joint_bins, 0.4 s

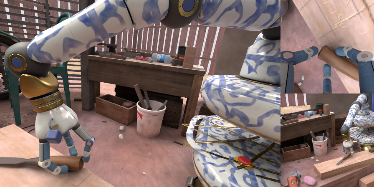R joints -44 86 -14 38 19 76 7, 473 368 257, -28 -14 -95, 85 42 -32, 42, tips 0 -30 145, 25 14 145, -24 14 145. Torso joints 90. Camera 213 565 547, 41 -86 -31, -88 -46 10

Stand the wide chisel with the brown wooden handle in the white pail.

128 128 128 131 128 125 128 91 128 128 128 128 128 128 128 128 128 128
